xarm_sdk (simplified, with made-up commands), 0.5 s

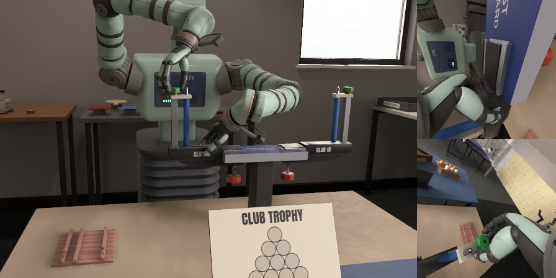R 502 -63 397, 0 0 -100, 54 -84 0, 35, tips 9 15 105, 18 61 105, 3 64 106. L 494 19 221, 0 -67 -75, 100 -1 0, 34, tips 13 -12 105, 17 -59 105, 5 -59 105. Base. Camera 1562 -181 498, -96 19 -22, 19 98 2
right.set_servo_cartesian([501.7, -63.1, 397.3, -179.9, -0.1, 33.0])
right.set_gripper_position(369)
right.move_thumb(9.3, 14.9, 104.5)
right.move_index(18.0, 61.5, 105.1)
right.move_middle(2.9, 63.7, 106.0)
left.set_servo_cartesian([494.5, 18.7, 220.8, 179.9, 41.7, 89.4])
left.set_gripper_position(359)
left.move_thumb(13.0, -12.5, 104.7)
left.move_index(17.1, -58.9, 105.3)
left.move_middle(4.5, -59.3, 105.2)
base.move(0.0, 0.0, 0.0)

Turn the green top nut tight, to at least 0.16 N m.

right.set_servo_cartesian([501.1, -62.9, 396.9, -179.8, -0.1, 43.5])
right.set_gripper_position(407)
right.move_thumb(12.3, 13.9, 104.5)
right.move_index(18.0, 64.5, 105.0)
right.move_middle(2.9, 65.0, 105.0)
left.set_servo_cartesian([494.4, 21.0, 221.7, 179.9, 41.7, 89.5])
left.set_gripper_position(202)
left.move_thumb(16.7, -48.1, 93.6)
left.move_index(16.7, -37.5, 98.0)
left.move_middle(3.8, -47.3, 100.6)
